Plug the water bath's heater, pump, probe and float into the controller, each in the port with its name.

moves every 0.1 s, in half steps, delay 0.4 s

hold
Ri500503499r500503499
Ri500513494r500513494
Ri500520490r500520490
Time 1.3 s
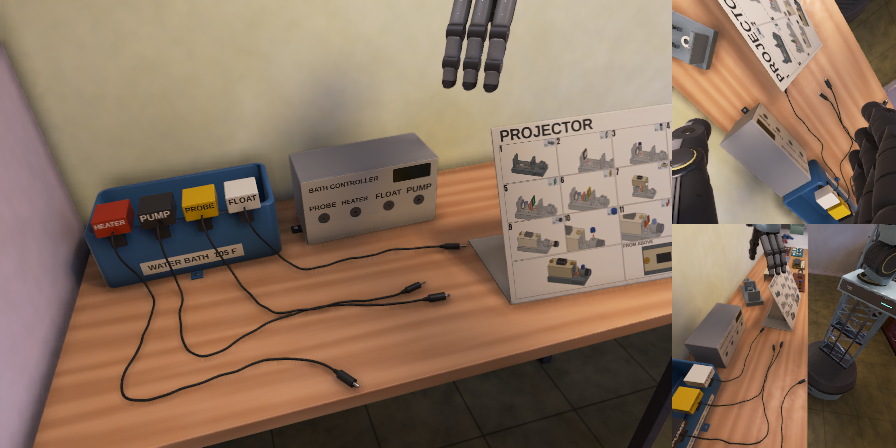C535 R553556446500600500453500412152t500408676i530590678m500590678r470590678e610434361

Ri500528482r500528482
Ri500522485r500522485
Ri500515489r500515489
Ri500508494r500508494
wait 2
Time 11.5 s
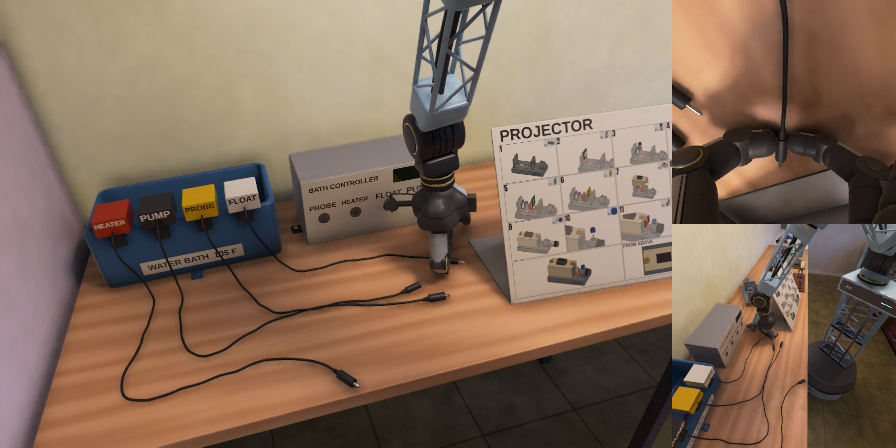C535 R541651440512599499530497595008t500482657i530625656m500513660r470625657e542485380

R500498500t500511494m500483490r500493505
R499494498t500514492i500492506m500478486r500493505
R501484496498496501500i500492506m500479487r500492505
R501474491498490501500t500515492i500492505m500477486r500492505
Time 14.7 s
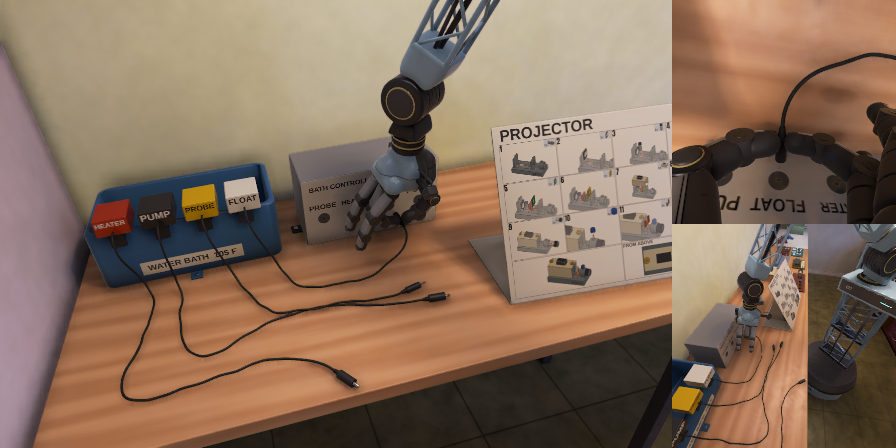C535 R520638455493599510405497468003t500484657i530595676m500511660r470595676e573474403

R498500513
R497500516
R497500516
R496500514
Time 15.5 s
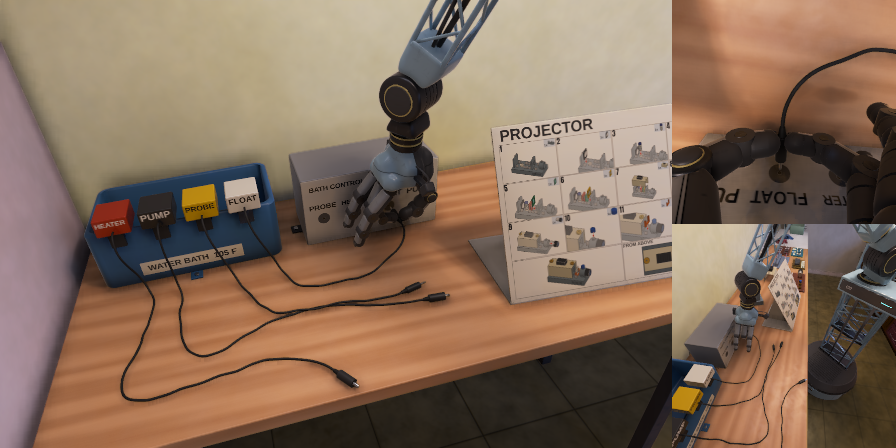C535 R519638459493599510405497468003t500484657i530595676m500511660r470595676e573476404

R496496508502500499500
R497494505
R496494506
R496494508500500500500
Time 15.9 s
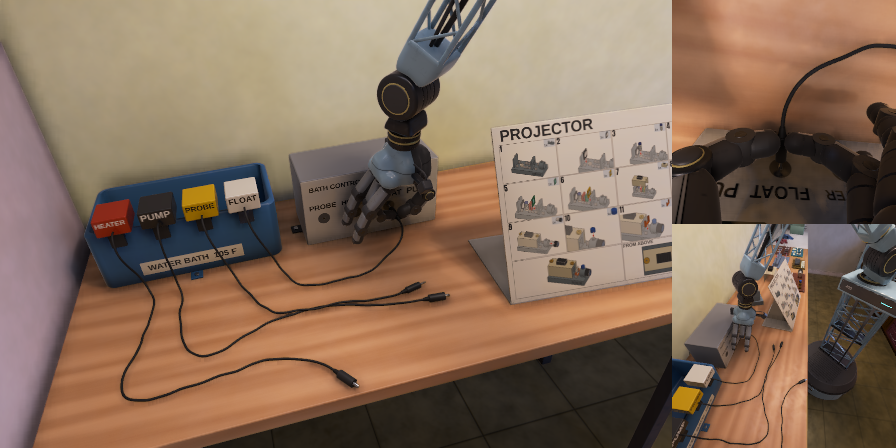C535 R518638461493599510405497468003t500484658i530595676m500511660r470595676e573477405

hold
hold
hold
Rt500508496m500487493
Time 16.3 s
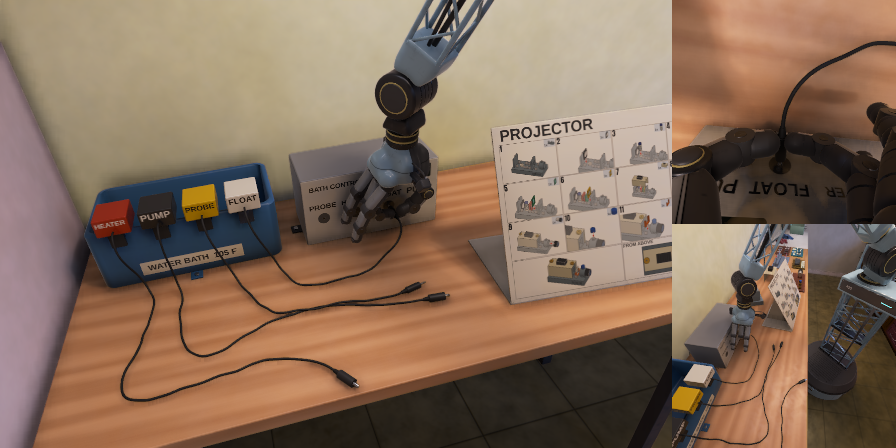C535 R518637462494599511405497468003t500484658i530595676m500511660r470595676e572477405

Rt500500499m500499500
Rt500499500m500501500
R500498500
R501502496501500497500t500499500m500501500
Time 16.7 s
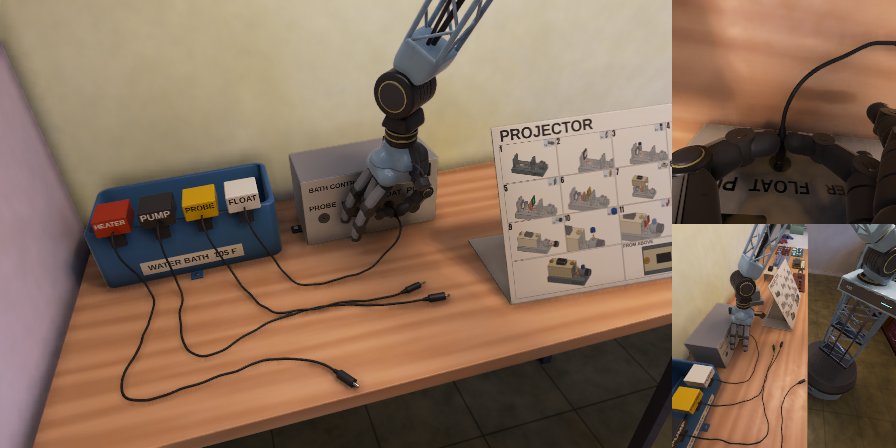C535 R518637462494599510405497468003t500484658i530595676m500511660r470595676e573477405

R501504491503500495500t500498500m500501500
R501510485501500491500t500495500i500502499m500506500r500502499
R501514483501500491500i500514492m500508499r500516491
R501510489502500493500i500520489m500506499r500522487
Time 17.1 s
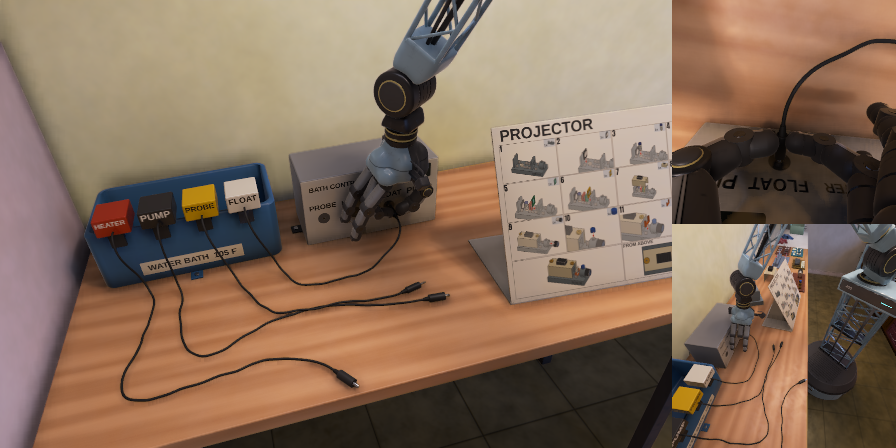C535 R518637462494599511405497468006t500483658i530595676m500512661r470595676e572477405

Rt500499500i500518490m500502500r500523485
R502500499t500501500i500513491
Ri500512491r500510492
Rt500503500i500510492m500498500r500506495
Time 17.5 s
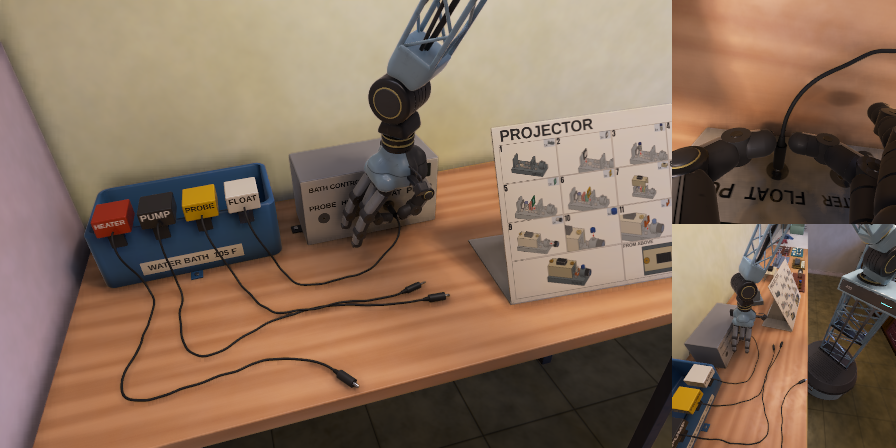C535 R518639459499599512405503467015t500479658i530601673m500518660r470602673e567478402

R501500502t500505500m500495500
Rt500505500m500495500
R503500501t500504500m500495500r500501499
Rt500504500m500495500
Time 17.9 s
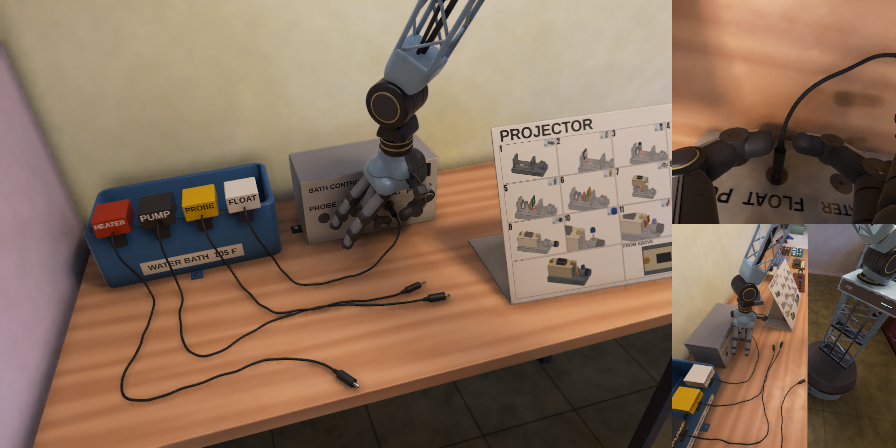C535 R518639459500599512405504468016t500479658i530621660m500518660r470622659e566478401

R500498500m500495500
R498498501t500499500m500499500
R497498503t500505497i500500499m500491495r500497503
R496498506t500510494i500497503m500483489r500493506
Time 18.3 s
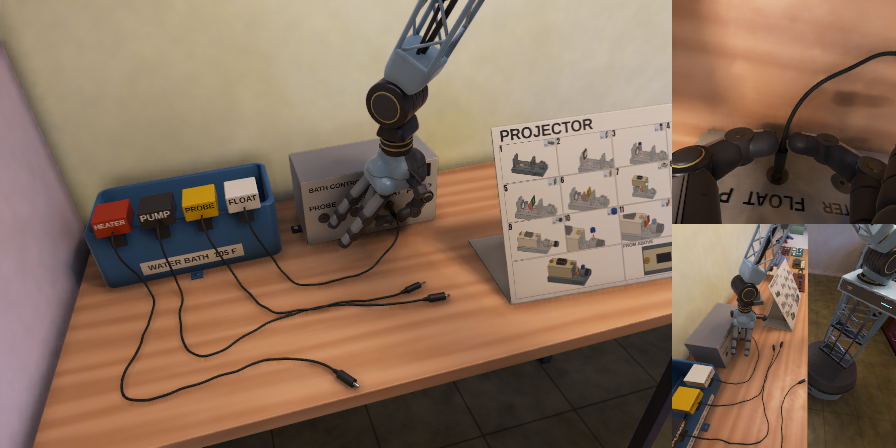C535 R519639459500599512406504468006t500484658i530623659m500513660r470624657e567478401

R495498512t500515491i500494505m500476484r500493506
R495500516t500515491i500493506m500476484r500492506
R494500521t500515491i500492506r500492506
R494500521i500493505r500492506
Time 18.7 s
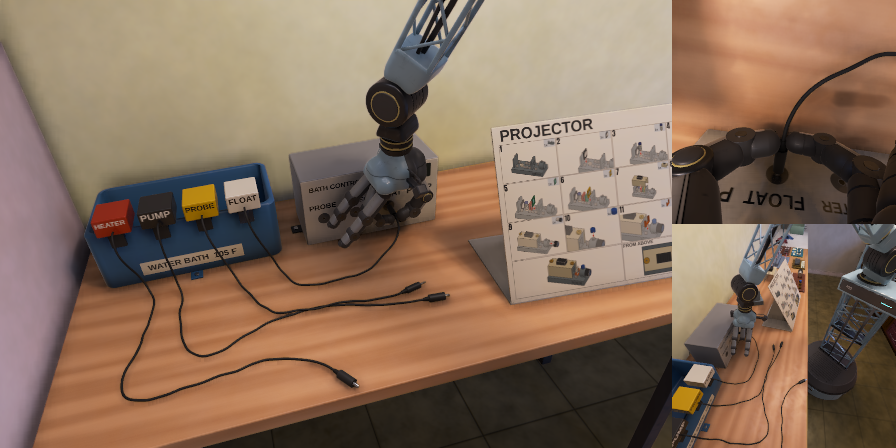C535 R518639459500599512405504468003t500485658i530621660m500511660r470623658e566478401

R493498519i500495503r500492505
Rr500492505
Ri500501499r500492505
Rr500492505
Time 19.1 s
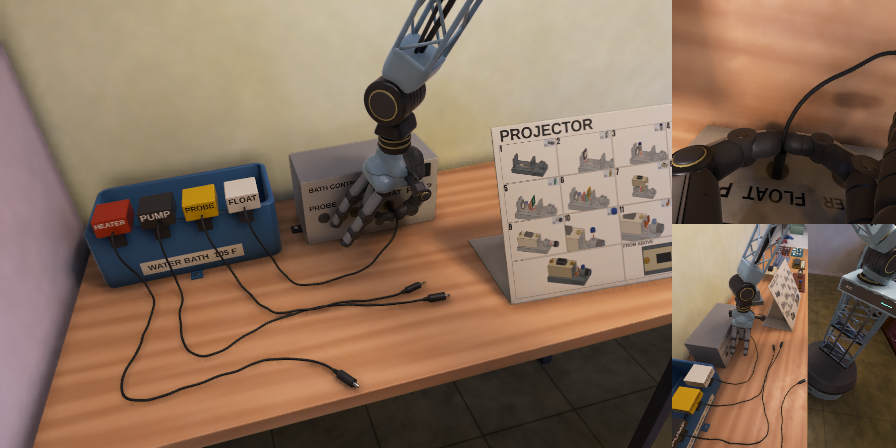C535 R518639461500599512405504468000t500486657i530612668m500509659r470614666e567479403

R495498516r500492505
R497498509
R498500501
R499500498r500499500
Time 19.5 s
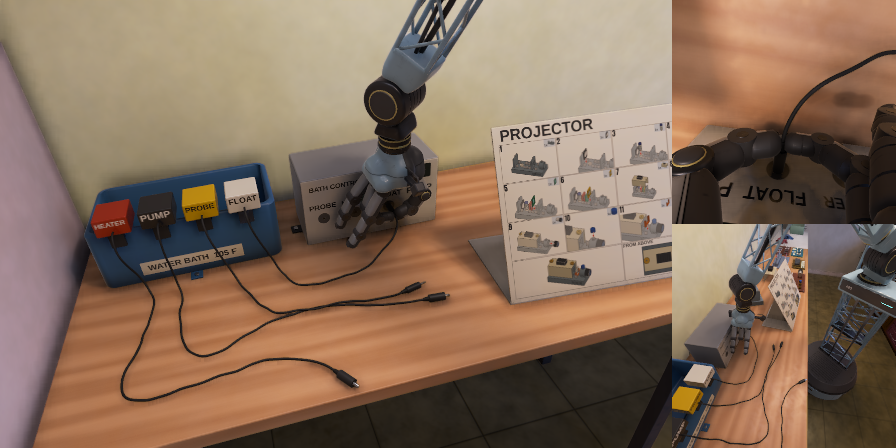C535 R518639461500599512405504468000t500486657i530603673m500509659r470605672e566479402

R501500496
hold
Rr500498500
hold
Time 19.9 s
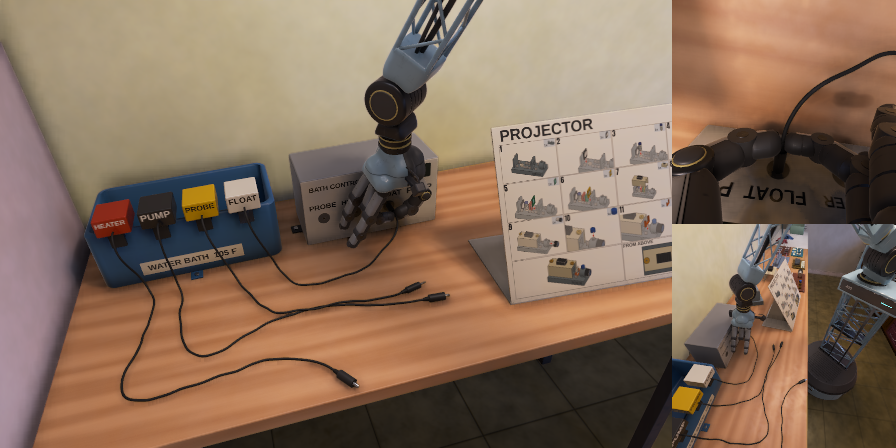C535 R518639461500599513405504468000t500486657i530603673m500509659r470598676e566478402

Rr500497501
Ri500506496r500499500
R499500498t500509494i500510494m500484489r500507497
Rt500500499i500517488m500499497r500517491
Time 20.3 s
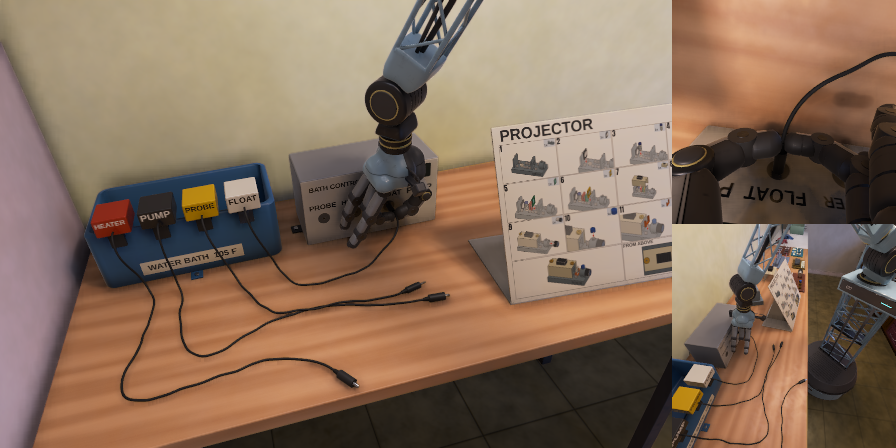C535 R518639461500599512405504468000t500486657i530603673m500509659r470596676e567478402

R499498498t500492501i500513491m500510500r500523486
R499494498t500492502i500514489m500511501r500520487
R500482494t500491502i500506494m500511502r500515489
R502468487500502500500t500496500i500506494m500505501r500509493
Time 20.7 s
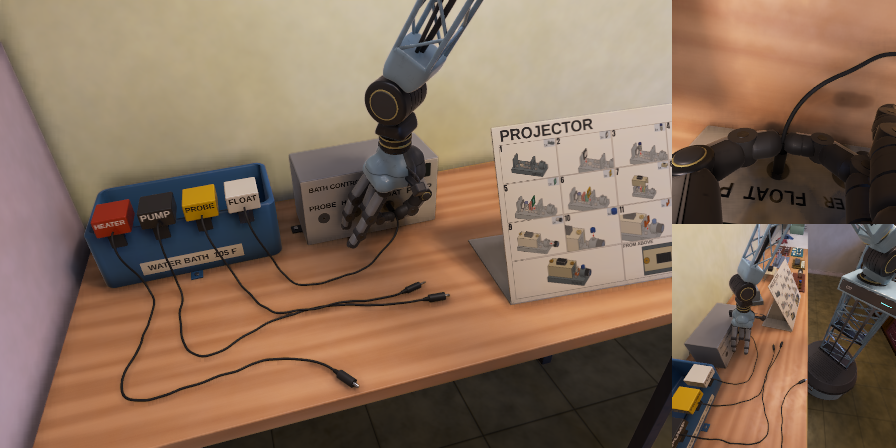C535 R518639461500599512405504468000t500486657i530608670m500509659r470598675e567478402

R502460472501508502500
R501460458501518502500m500499500
R501470451501530502500
R501482451503542501500
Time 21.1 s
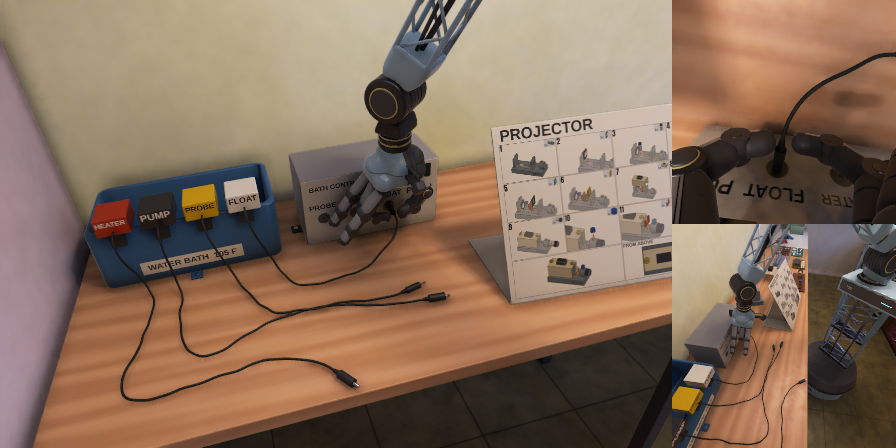C535 R518637460500599512405504468019t500478658i530621660m500520660r470622659e568476400

R502490449503552501500t500501501
R502494441501558502500
R503498438501560502500t500501500
R503502438501562502500
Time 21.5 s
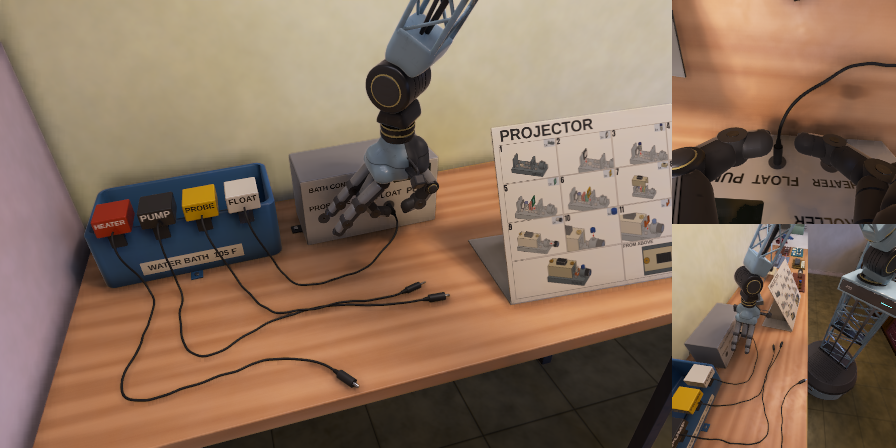C535 R518629451500599513401502484020t500477657i530624657m500520660r470624658e566468390

R503506438501562502500
R503508438501562502500
R504514440501562502500
R503520444501560502500
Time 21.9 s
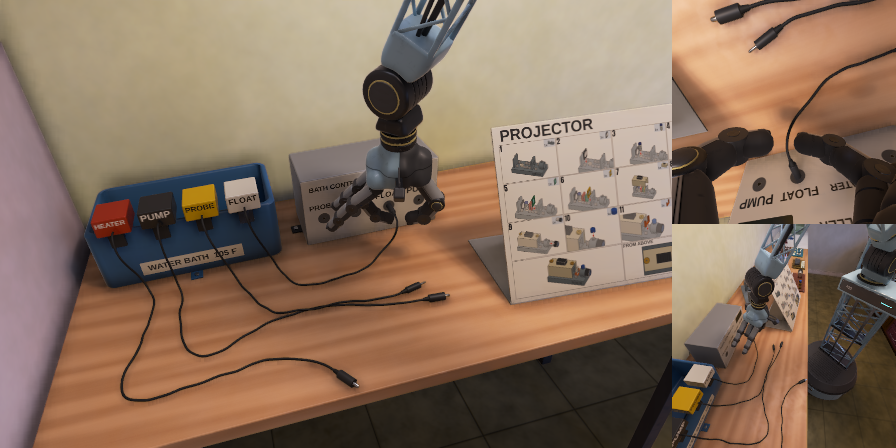C535 R519628439504599513403500526019t500478658i530624657m500520660r470624658e558465377

R504526453501552502500
R503532463501544502500
R500538475499532503500
R501540485498522501500
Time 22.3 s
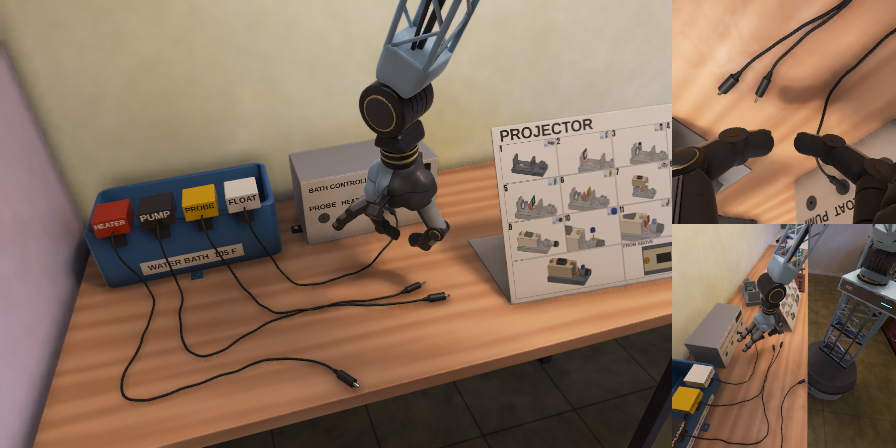C535 R520631426507599511425498567019t500478658i530624657m500520660r470624658e551466366

R502528493
R501510497500502500500
hold
hold
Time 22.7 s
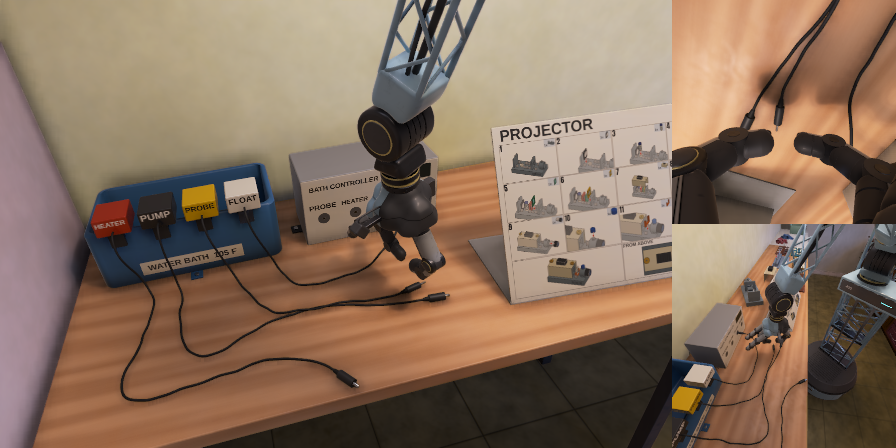C535 R520638419509599509448497585019t500478658i530624657m500520660r470624658e545470364

R499522503500508500500
R497542503500516500500
R499550503500516500500
R498542501500510500500
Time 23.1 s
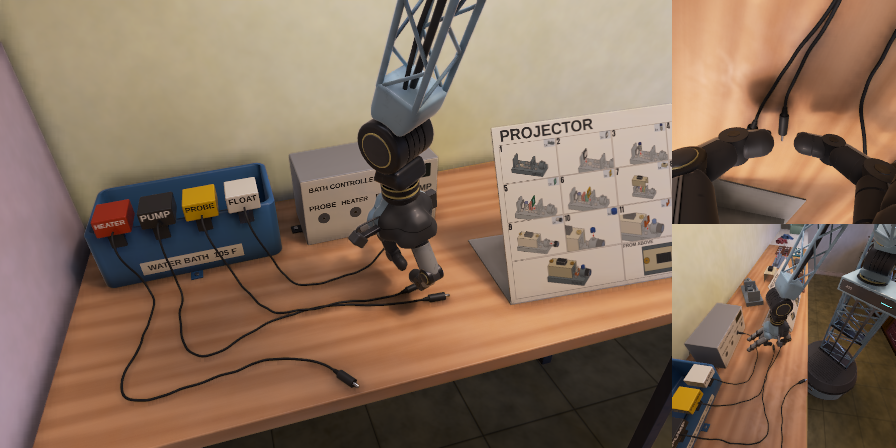C535 R520640419509599508451497587019t500478658i530624657m500520660r470624658e545471364

R502530499
R500520500
hold
R500502500
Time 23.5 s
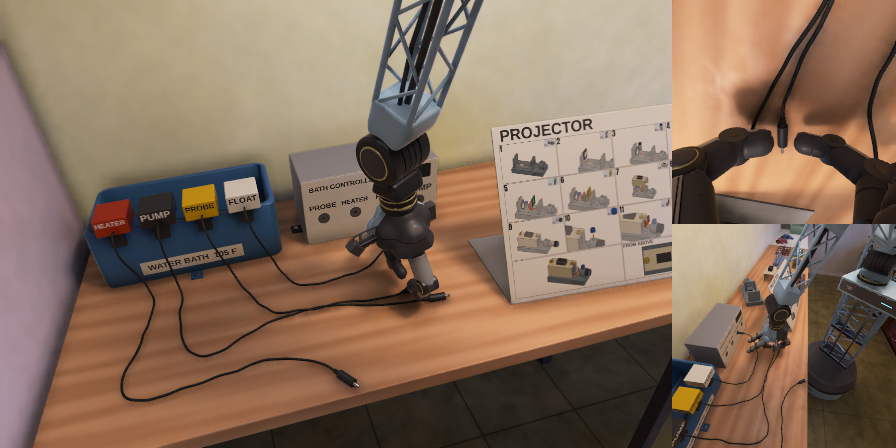C535 R520648419510599507459497591019t500478658i530624657m500520660r470624658e540478367

hold
hold
Rt500499501
Rt500501501m500498500
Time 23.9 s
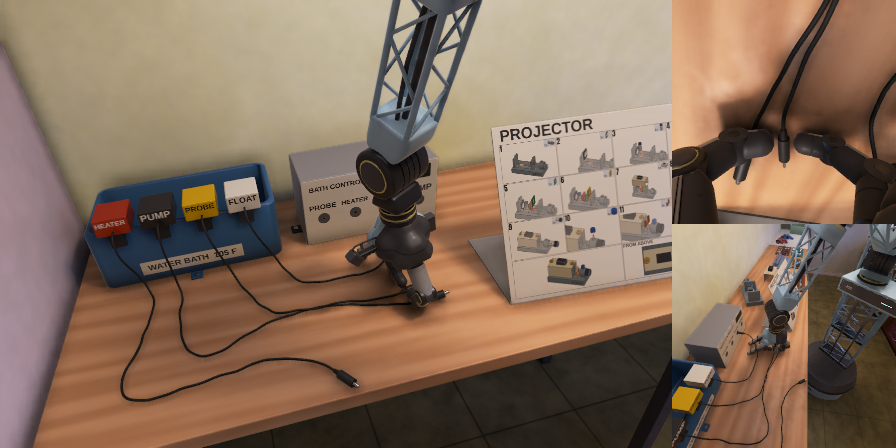C535 R520651419510599507460498591018t500478657i530624657m500520660r470624657e539480368

R502502499t500504501m500495500
hold
Rt500504500m500495500
Rt500504500m500495500
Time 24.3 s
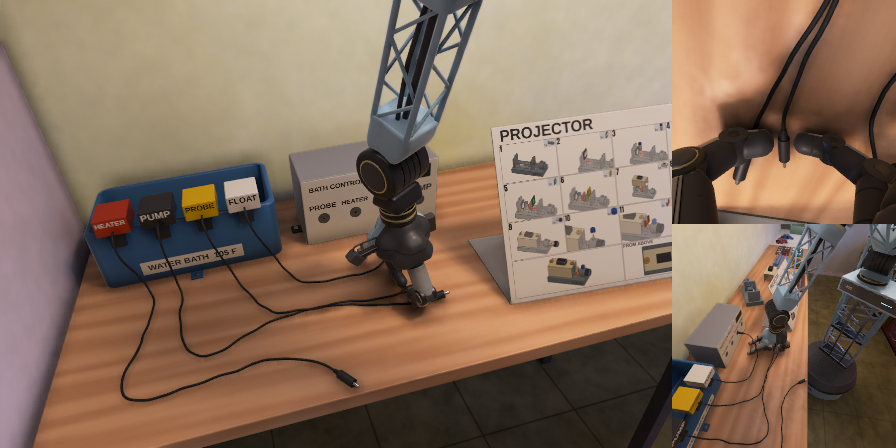C535 R520651419510599507460498591018t500478657i530624657m500520660r470624657e539480368

Rm500495500
Rt500504500m500499500
Rt500501499i500499501m500496498r500499500
Rt500504498i500497503m500493496r500496503
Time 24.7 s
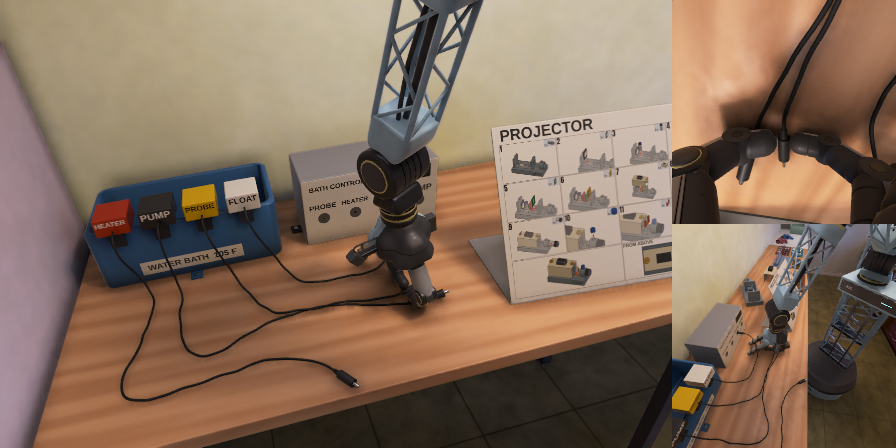C535 R520651419510599507460498591010t500481658i530624657m500515660r470624657e539480368

Rt500505497i500494505m500489494r500492506
Ri500492506m500490495r500492506
Ri500492506r500494505
Ri500492506r500497502
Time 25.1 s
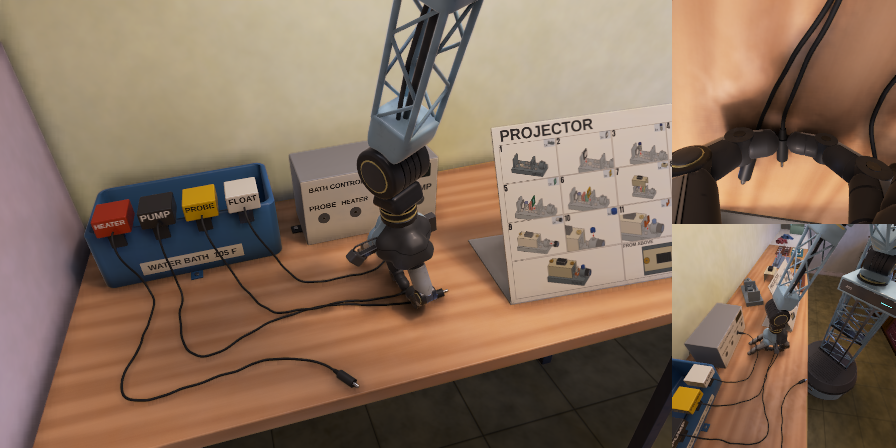C535 R520651419510599507460498591007t500483658i530624657m500513660r470623659e539480368

Rt500506497i500492506r500498501
hold
Rt500505498i500492505m500492496r500495503
Rt500503499i500492505m500496498
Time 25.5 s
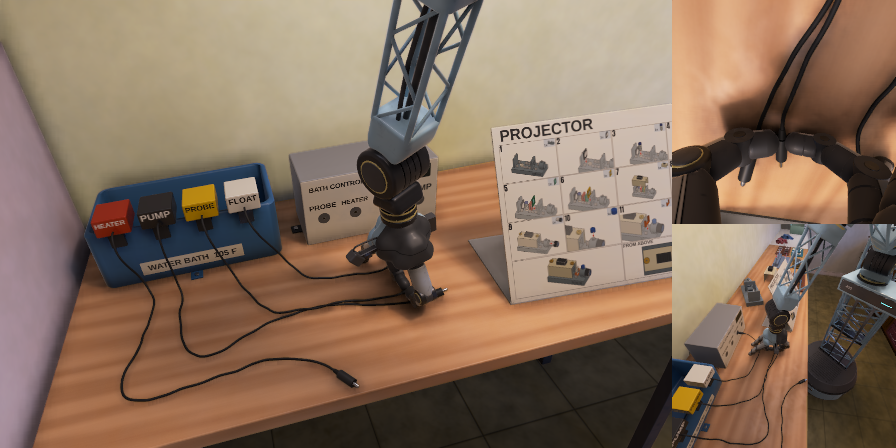C535 R520651419510599508460497591005t500483657i530618662m500511659r470611668e539480367

Ri500493505r500498501
R502504499497500499500i500496503r500501499
R502502499i500498502m500495498r500503498
R502500499r500505497
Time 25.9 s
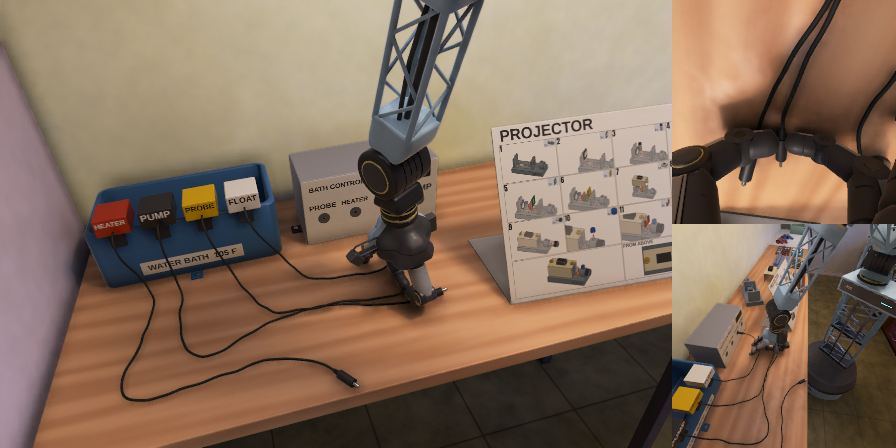C535 R520651419509599508460496591004t500483657i530616664m500511659r470608670e539480367

R497490499i500499501r500506496
R491478499i500500501r500505496
R484466501497492503500i500501500
R477458505497480509500t500504498m500494497
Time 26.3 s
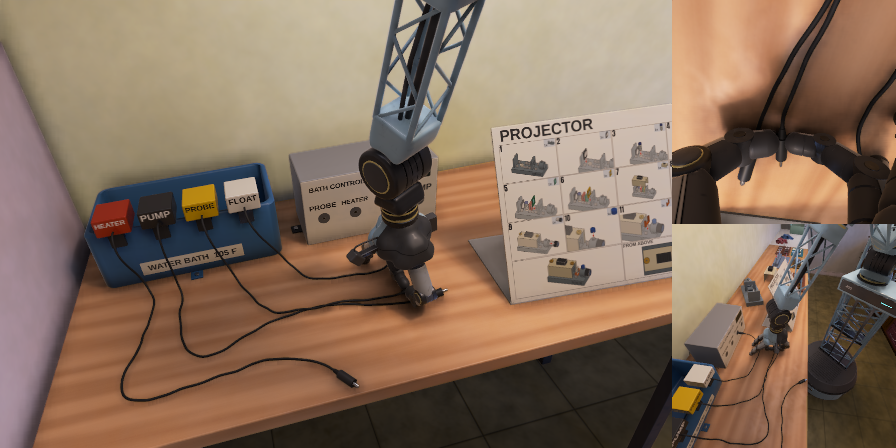C535 R520651419509599508460496591005t500483657i530615664m500511660r470609669e539479367

R473458509497470516500i500502498m500493496r500500499
R470464510498460520500t500505498m500492496r500499501
R466472513499456523500e565470559
R467478515501460523500t500506497i500504497m500491495r500498502e565480565
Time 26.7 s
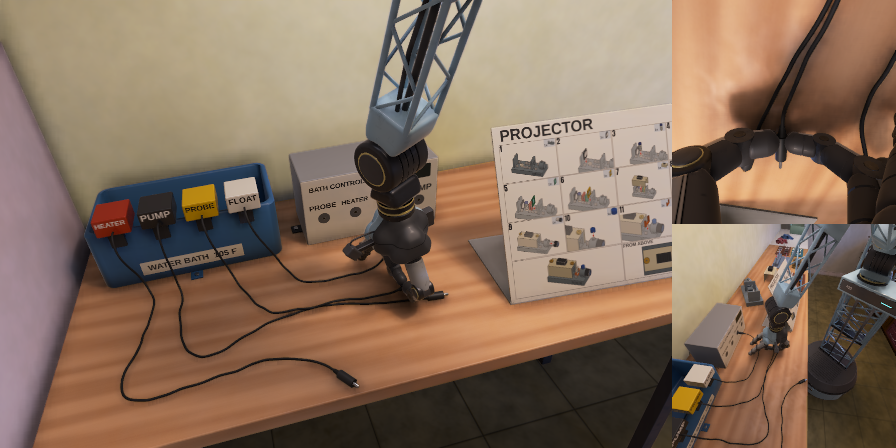C535 R517646419507599507456497590005t500483657i530616664m500511660r470615665e543474368

R468484517501462523500e568488573
R468486517503464522500t500507496i500503498m500489494r500497502e569496578
R468490519503464522500e571504582
R468492519505466523500t500508496i500499501m500487493r500497502
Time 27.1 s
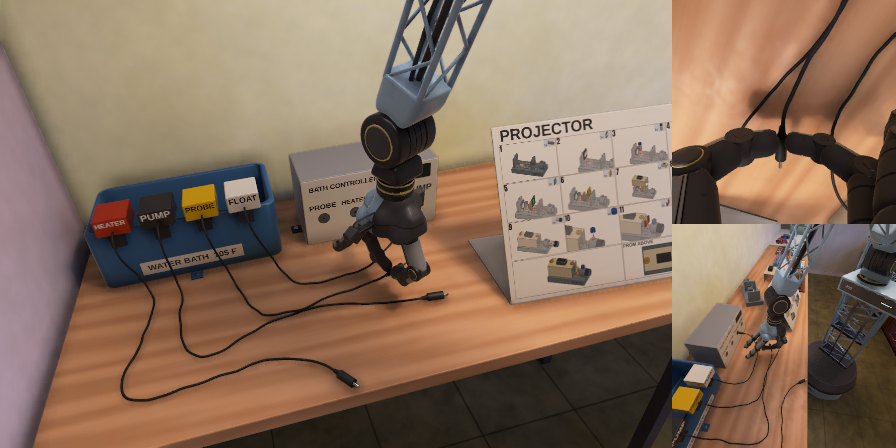C535 R511639421491599507433489574004t500483658i530614666m500511660r470614665e556468379

R468496519505466523500
R468498519508464525500t500509495m500486492r500497502
R469500521508464525500
R468500523511464526500t500510495i500499501m500484491r500496502
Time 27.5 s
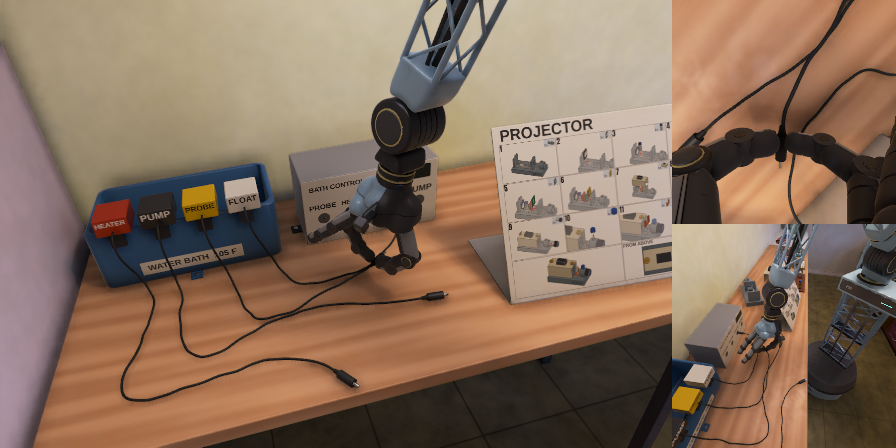C535 R503636425476597505419477553004t500483658i530617664m500511660r470612667e569468394

R467500528513464527500
R467500528514464529500t500511494i500498501m500483490r500497502
R468502531516462531500t500512493m500482488r500498501
R469504535519460532500i500498501r500497502
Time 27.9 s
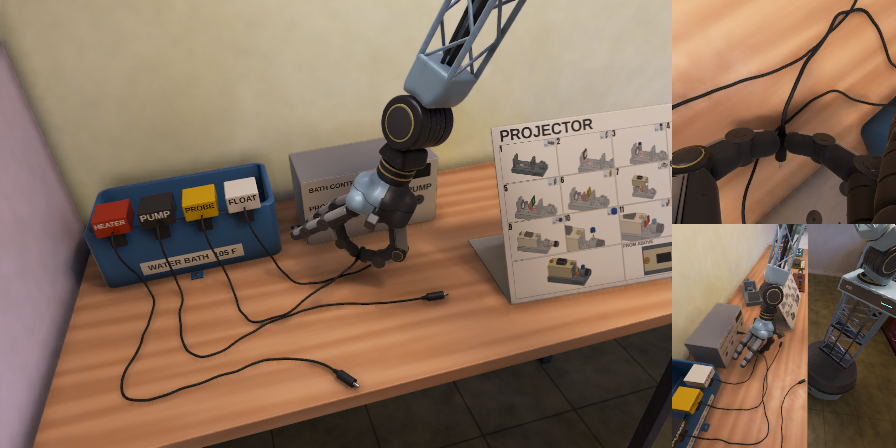C535 R496636429460591502413461529004t500483658i530615665m500511660r470609669e583475411

R473504540519464532500i500495503m500481487
R478504543517472528500t500513492i500493504m500480487r500497502
R488506548511482520500i500493504m500479486
R496508547506490511500t500514492i500493504r500497501
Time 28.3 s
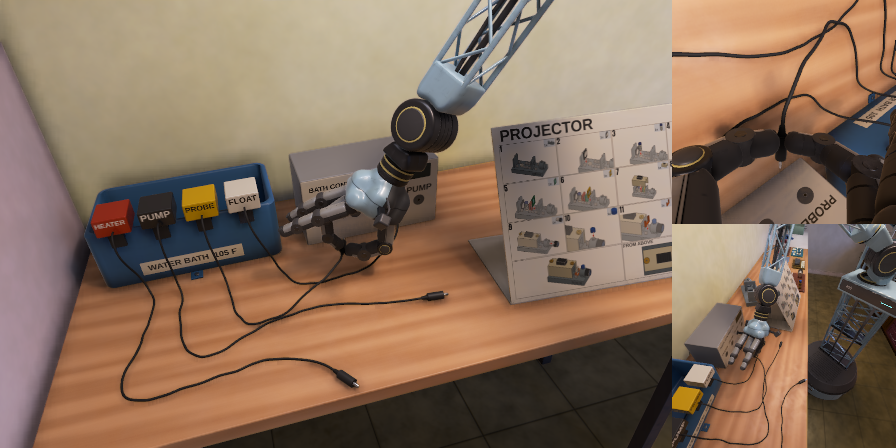C535 R489636435443582499418443500004t500483658i530613667m500511661r470605671e602491429

R501508535t500514491i500493504m500478485r500497501
hold
Rt500515490i500495503m500477484r500498501
R500500500
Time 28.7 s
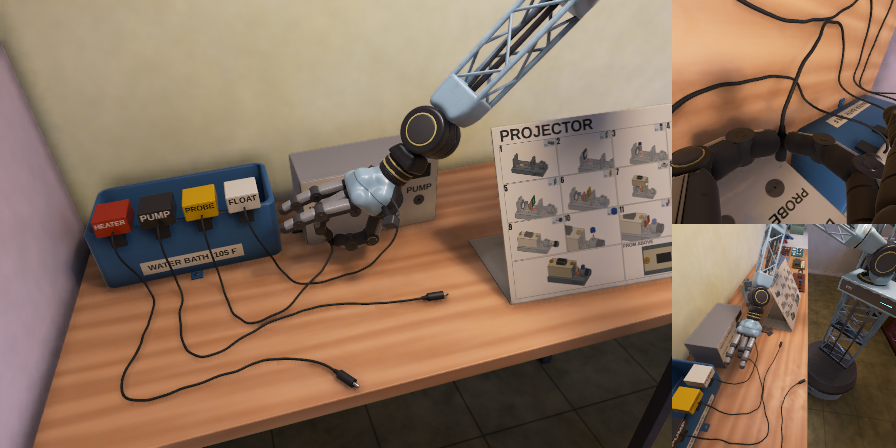C535 R485637444431572495430432479004t500484658i530606670m500511661r470602673e617508441

Rt500516490i500496502m500476483r500497502
hold
hold
R499502504504496501500i500498501m500475482r500498501
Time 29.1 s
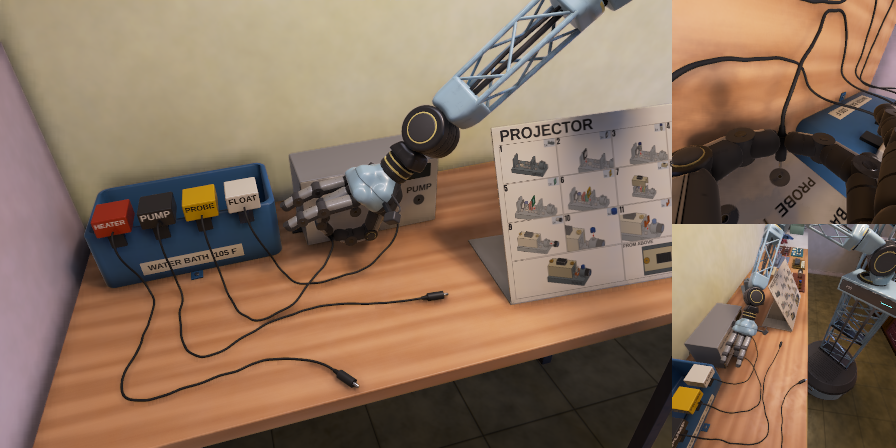C535 R485637447430572495431431478004t500484658i530600674m500511661r470599674e618511442

R502504512509490503500
R501504516512486505500
R500504519514486504500
R497502516509490501500
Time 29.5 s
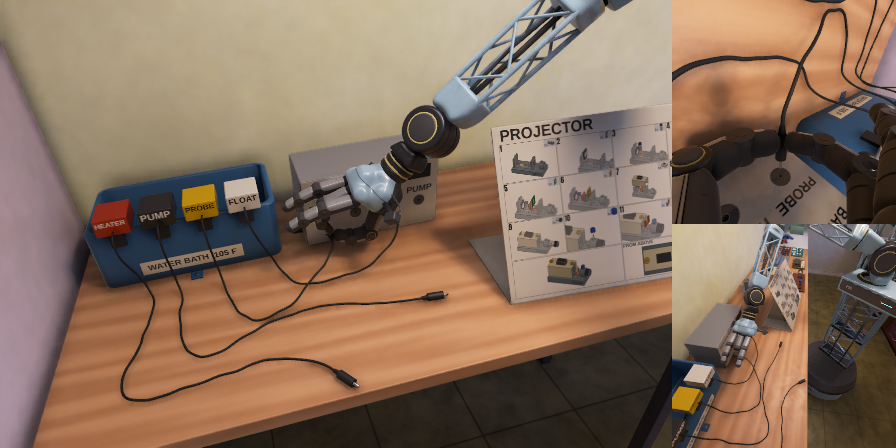C535 R485637447430571495431431478004t500484658i530597676m500511661r470597676e618511442

R497500511
R499500511
R499500509
R497498511
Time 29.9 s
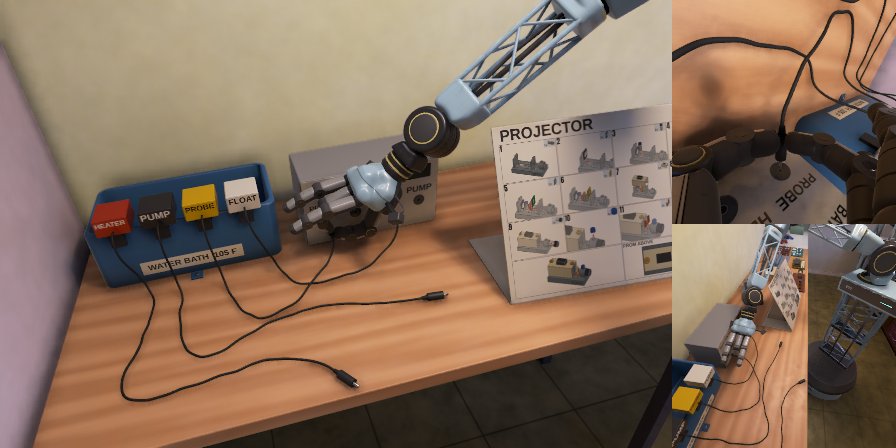C535 R485638450429570495435432466004t500484658i530595676m500511661r470596676e621516444

R497496509501500502500
R496494508
R496492508
R495490510
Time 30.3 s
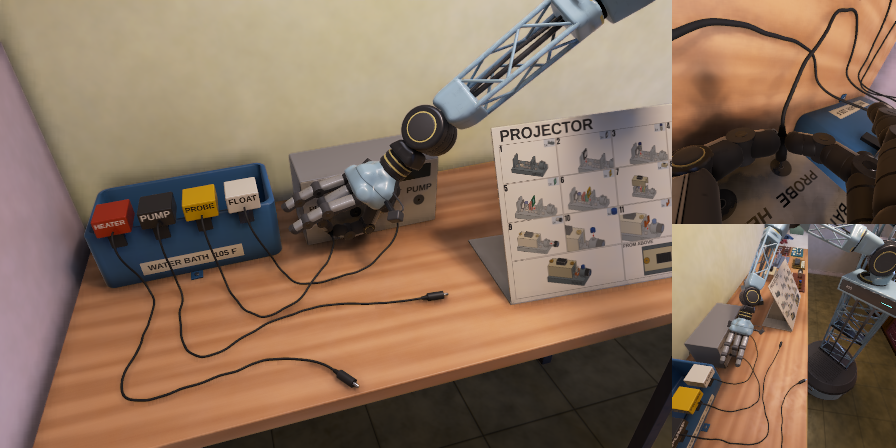C535 R484638452429570494436432465004t500484658i530595676m500511661r470596676e622517444

R495490512
hold
hold
hold
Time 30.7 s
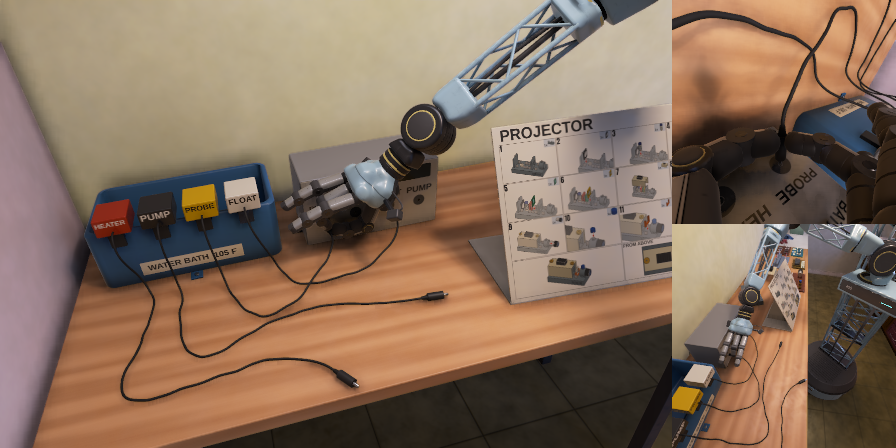C535 R484638453429570494436432465004t500484659i530595676m500511661r470596676e622518444

hold
Ri500499500m500476484r500499500
Rt500508495m500488493
R499496503t500499500i500501500m500499500r500501500
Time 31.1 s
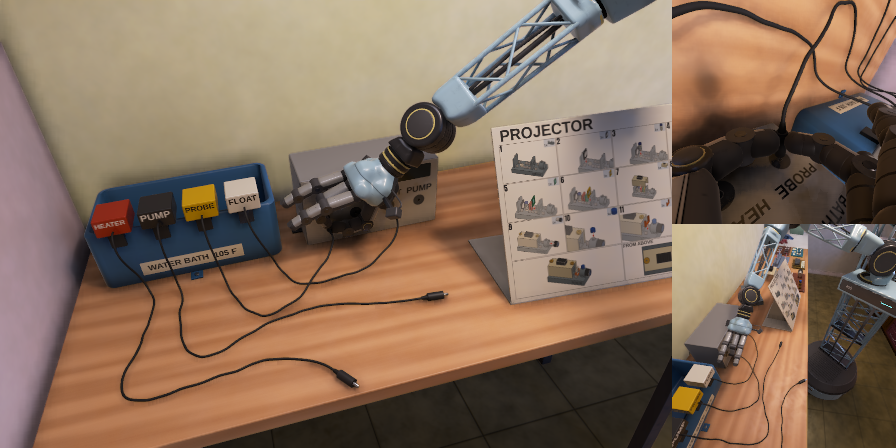C535 R484637454429570495436432465004t500483659i530595676m500511661r470596676e622517444

Ri500501500m500501500r500501500
R498498501499498498500t500499500
R498500494t500499500m500501500
R496502487t500498500m500502500
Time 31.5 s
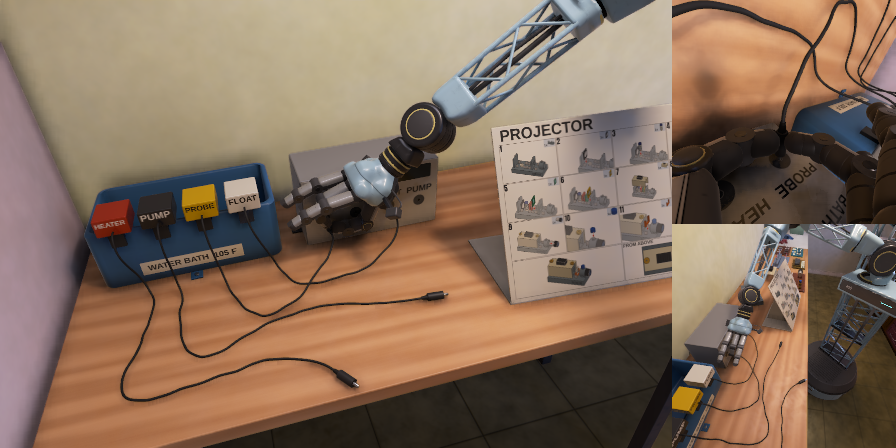C535 R484637454429570495436432465004t500483659i530594677m500511661r470595676e622517444

R495506478497500499500t500494500i500503498m500507500r500503498
R495510477t500494499i500515491m500508499r500516491
R496508482t500496499i500521487m500506499r500520488
Rt500500499i500519488m500502499
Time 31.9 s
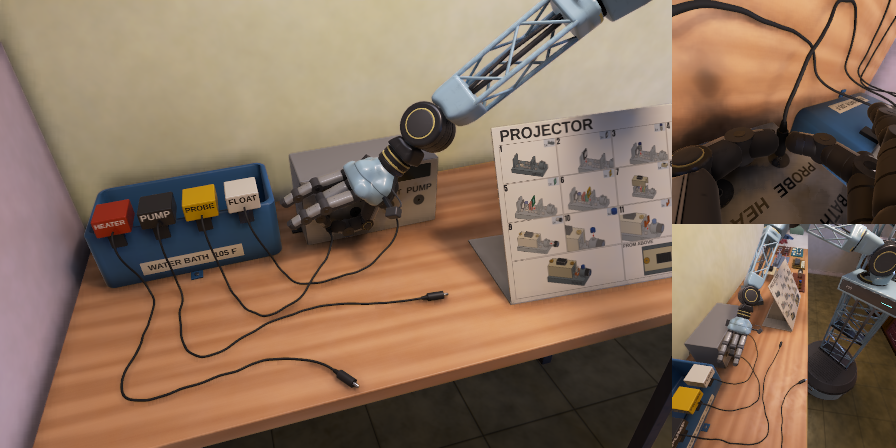C535 R484637453429570495436432464006t500482659i530596676m500512661r470596676e621516444

Rt500502500i500514490m500499500r500514489
Rt500503500i500510492r500510492
Rt500503500i500508494r500509493
Rt500505500m500496500
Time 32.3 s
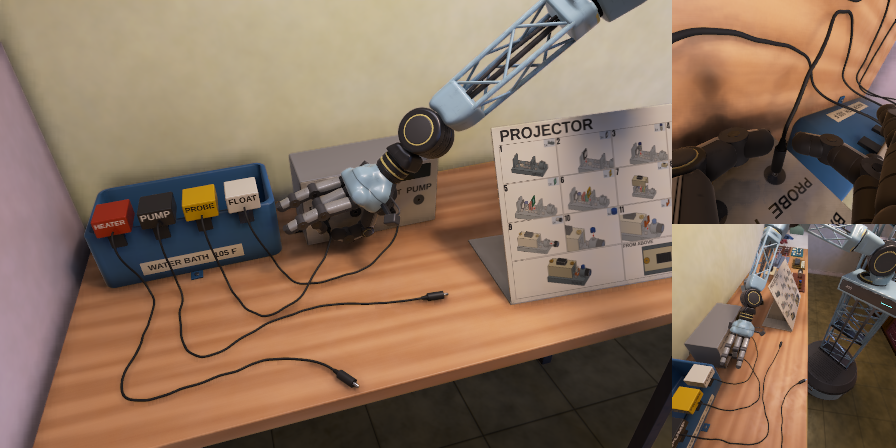C535 R483639449429570494435432465019t500477658i530611667m500519660r470611667e619515443

R498498501m500495500
Rt500504500m500495500
Rt500504500m500495500
R500498500t500499500m500495500
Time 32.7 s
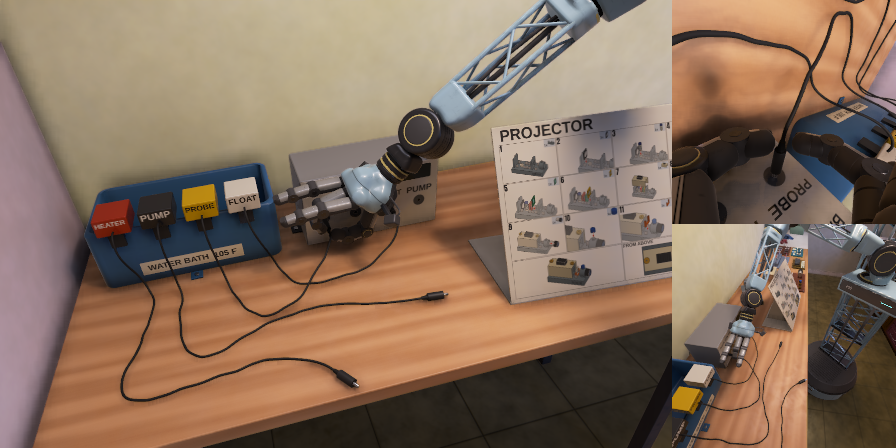C535 R483639449429570494435432465015t500480658i530624658m500518660r470624658e619515443

R500496500t500499500m500499500
R499496503t500505497i500497502m500492495r500498502
R497496505t500511494i500494505m500484490r500494505
R495498512t500515491i500493506m500478485r500492507
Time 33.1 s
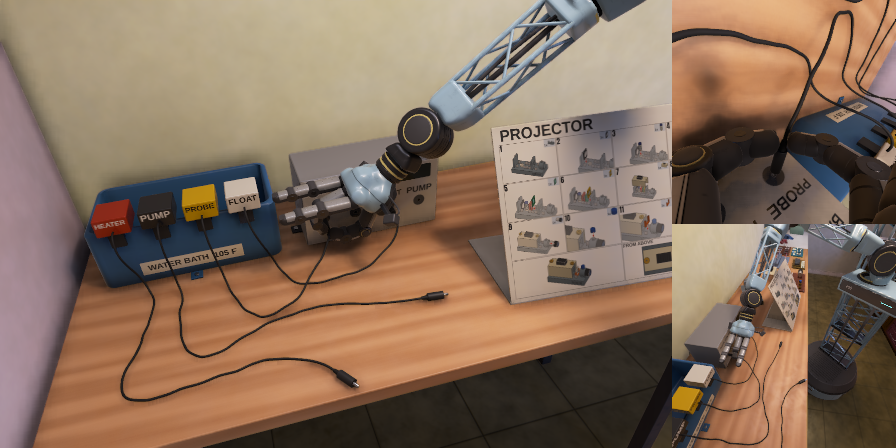C535 R483639449429570494435432465005t500484658i530625657m500513660r470625657e619515443

R495498516t500515491i500492506m500478485r500492507
R495498518t500515491i500492506m500478485r500492506
R494498521i500492506r500492506
Ri500492505r500492505
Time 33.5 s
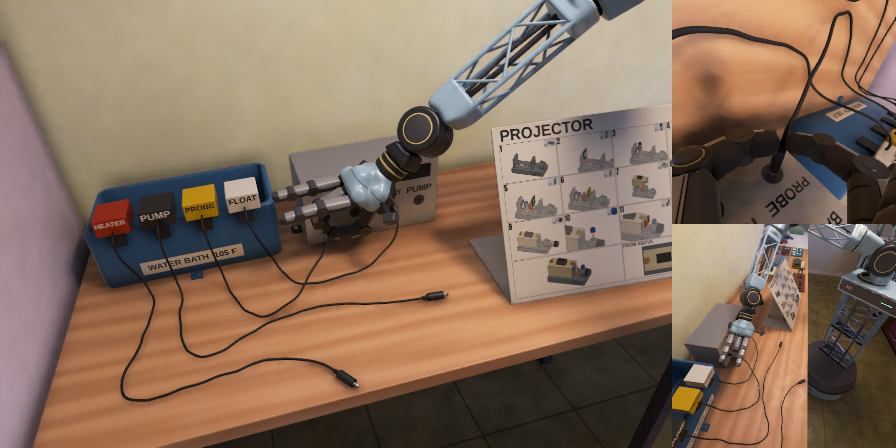C535 R482638450429571494435432465001t500484657i530621660m500509659r470622660e619516443

Ri500492505r500492505
Ri500492505r500493504
Rt500515492i500492505r500493504
Ri500492505r500493504
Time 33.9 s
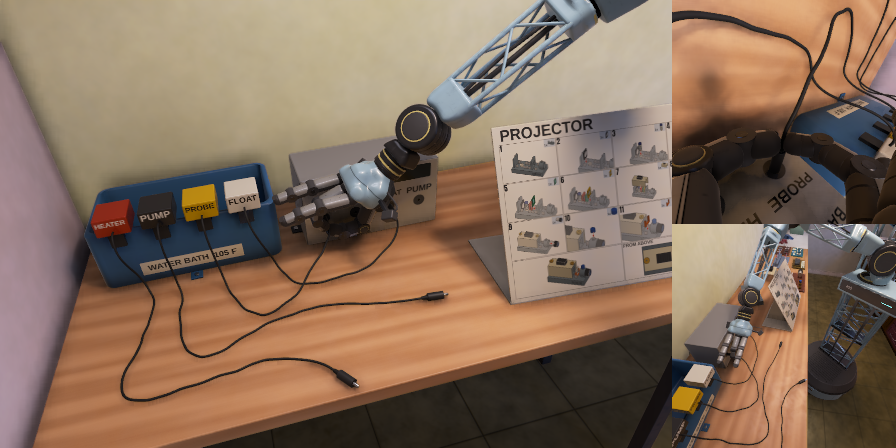C535 R482638452429571494435432466000t500485657i530612667m500509658r470612667e619517444

R496498508
R498498501i500496502r500495502
R499498498
R499498496
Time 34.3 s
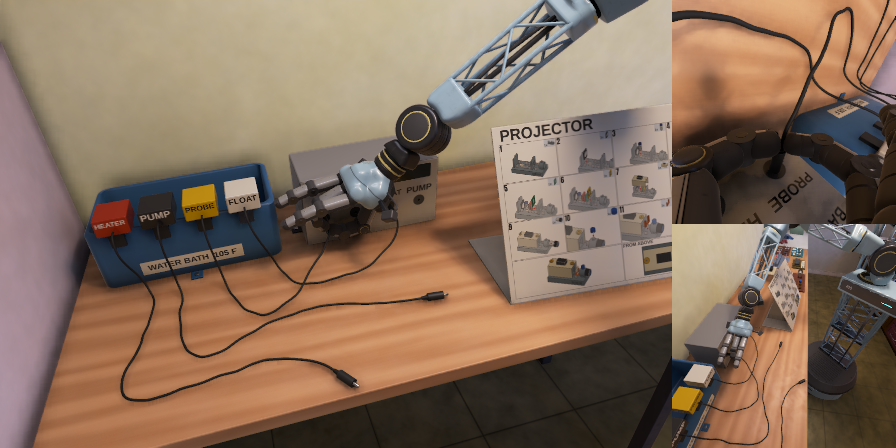C535 R482638452429571494435432466000t500485657i530602673m500509658r470603672e619517444

Ri500499500r500497501
hold
hold
Rt500513492i500502499m500481487r500502499
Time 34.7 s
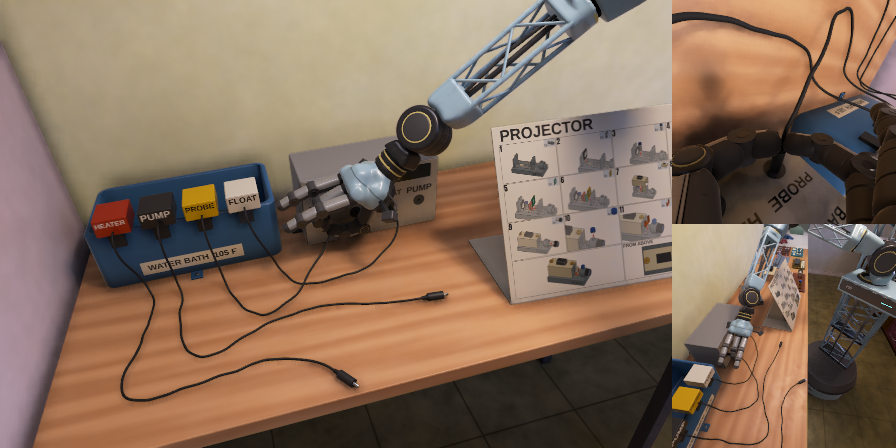C535 R482638452429570495435432466000t500485657i530597676m500509659r470597675e619516443

Rt500505496i500513493m500493494r500513493
R497496499t500495500i500524485m500507500r500525484
R499492498t500491501i500523485m500512501r500521487
R504480494t500491501i500516489m500513502r500515489
